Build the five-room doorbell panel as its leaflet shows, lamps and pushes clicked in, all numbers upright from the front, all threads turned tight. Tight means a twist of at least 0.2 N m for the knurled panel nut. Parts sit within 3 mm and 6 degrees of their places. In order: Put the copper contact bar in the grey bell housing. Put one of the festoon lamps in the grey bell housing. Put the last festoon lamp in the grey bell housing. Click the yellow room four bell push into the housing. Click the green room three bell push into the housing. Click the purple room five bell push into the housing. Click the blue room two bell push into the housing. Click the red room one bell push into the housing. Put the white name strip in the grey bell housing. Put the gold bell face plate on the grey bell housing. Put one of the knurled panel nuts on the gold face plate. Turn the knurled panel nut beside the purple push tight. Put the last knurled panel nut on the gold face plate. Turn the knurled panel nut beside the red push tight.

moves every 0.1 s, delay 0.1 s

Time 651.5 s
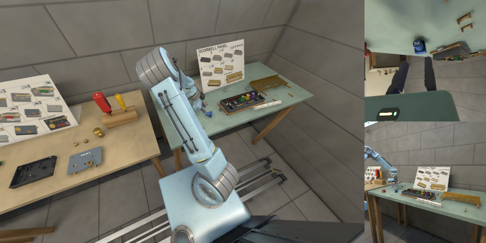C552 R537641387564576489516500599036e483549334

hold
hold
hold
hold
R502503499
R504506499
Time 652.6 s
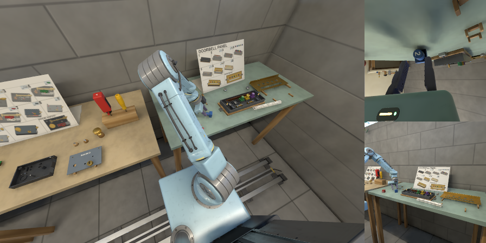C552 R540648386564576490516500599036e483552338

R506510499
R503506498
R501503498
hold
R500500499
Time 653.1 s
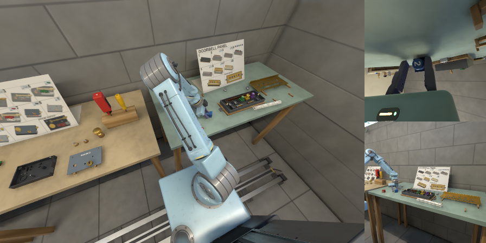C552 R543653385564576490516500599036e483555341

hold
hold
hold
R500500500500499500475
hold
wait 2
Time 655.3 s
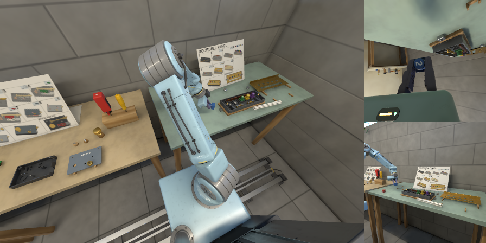C552 R543634385564576490516500599019e487543330

hold
B500497500
B500492500
R500500501 B500485500
B500478500
B500472500
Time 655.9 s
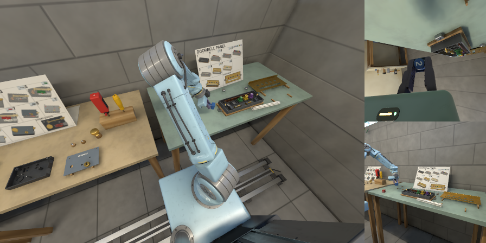C552 R543634385564576490516500599019e487543331

B500466500
B501461500
B501455500
B499451500
B500447501
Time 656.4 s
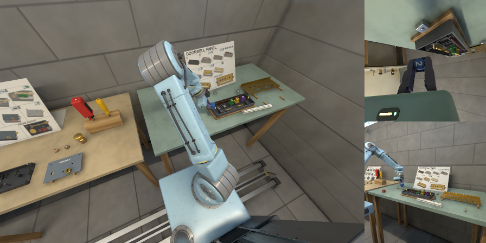C552 R543634385564576490516500599019e484543329

R501500500 B501443500
B500439500
B500436500
B500434500
B500433500
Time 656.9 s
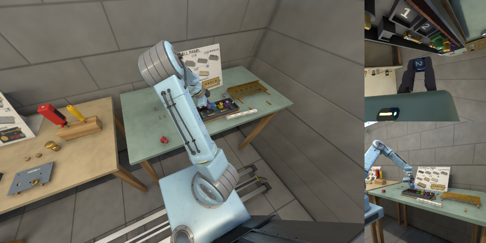C552 R543634385564576490516500599019e483543329

B500431501
B500430501
B500431500
B500430500
B500432500
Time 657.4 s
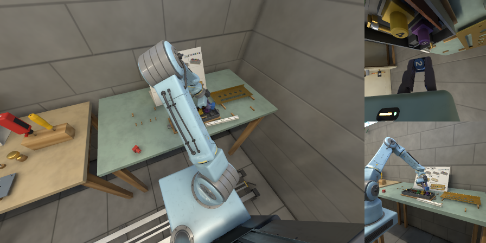C552 R543634385564576490516500599019e483543329

B500433500
B500436500
B500438500
B500443500
B500447500
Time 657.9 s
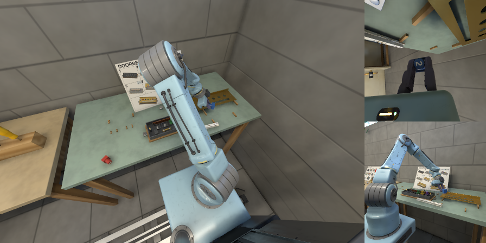C552 R543634385564576490516500599019e484543329

B500451500
B500455500
B500461501
B500466501
B500471500
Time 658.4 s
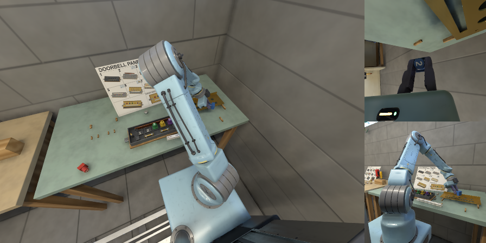C552 R543634385564576490516500599019e485543330

B500477500
B500484500
B500490500
hold
hold
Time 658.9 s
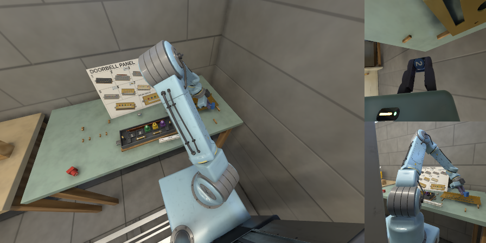C552 R543634385564576490516500599019e486543330

hold
R500496500
R498492499500500501500
R489493496501498505500
R478496493501496509500
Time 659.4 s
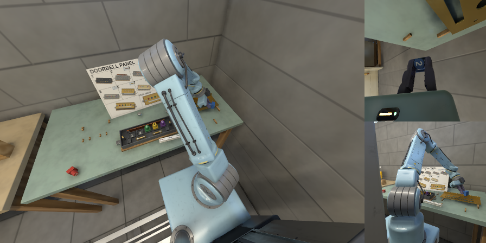C552 R542632384563577490516500599019e488542329

R462498488502494516500
R449500485502493522500
R442500482502492525500
R438499481501491527500
R437498480500491527500
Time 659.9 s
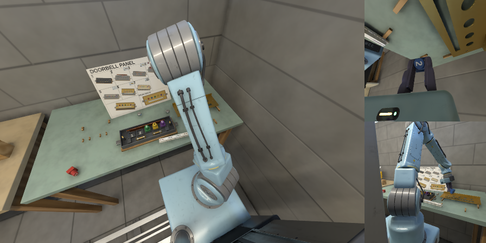C552 R513631375527596500501500600019e500528314

R436498479499490527500
R437498479498490527500
R436497479498490528500
R437497479496491527500
R438496478495491527500
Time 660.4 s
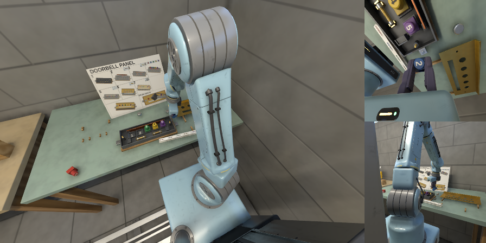C552 R478630363477597496483500599019e509524309

R438496478495491527500
R438495478494491527500
R439496478493490526500
R444498480493491524500
R454504484494493520500
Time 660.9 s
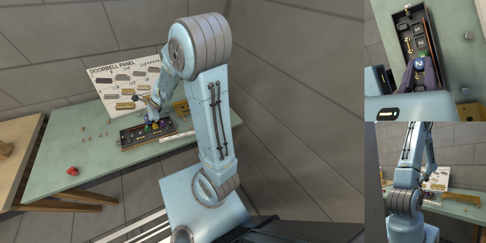C552 R448628352440577480468500595019e508526315

R468513489495495514500
R484521495497498508500
R494526499
R499522500
R500513500
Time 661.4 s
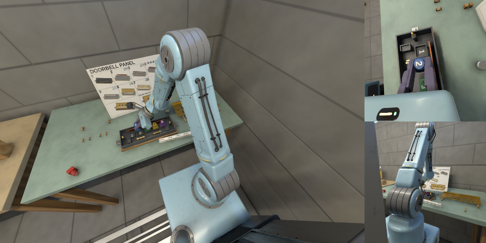C552 R436637347429564472463500593019e502534328

R501506500
hold
hold
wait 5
R500502499
R501503499499499500500
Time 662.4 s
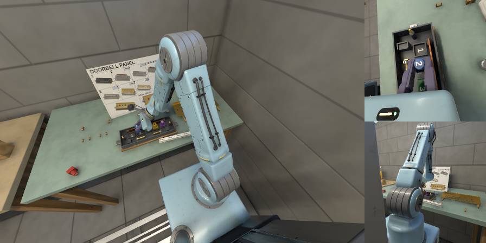C552 R436640347429564472463500593019e501536330

R502504498
R502504498499500499500
R501504498499500499500
R501503499
R500502499
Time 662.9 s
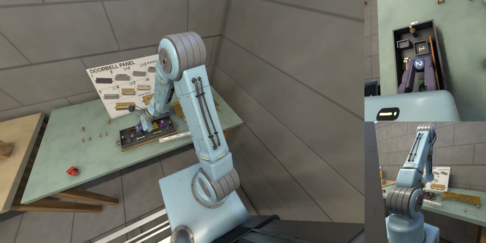C552 R437642347429564470462501593019e500537332

R500503499
R500503500
R500502501
R500501500
R500501500
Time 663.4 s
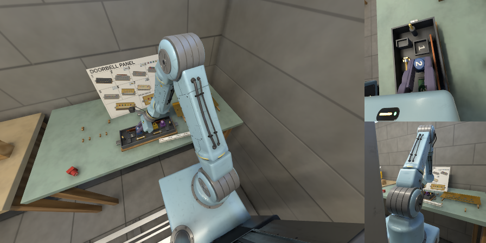C552 R437643346430564470462502593019e500538332

hold
hold
R500501500
R500502500
R500504500
R500505500
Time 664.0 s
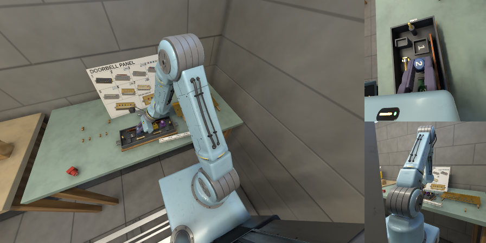C552 R437644346430564470462502593019e499539333

R500506500
R500507500
R500508500
R500508500
hold
hold
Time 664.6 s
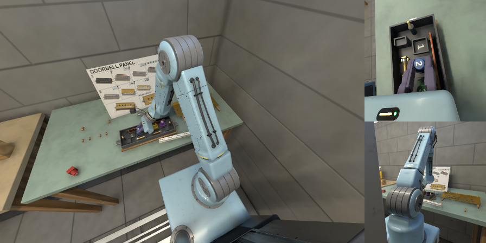C552 R437645347429564470462502593019e499540334

R500506500
R500505500
R500503500
R500501500
R500500500
R500499501
hold
hold
hold
hold
hold
R500498501
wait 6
R500500500500500500500
hold
hold
hold
R500500500500500500510
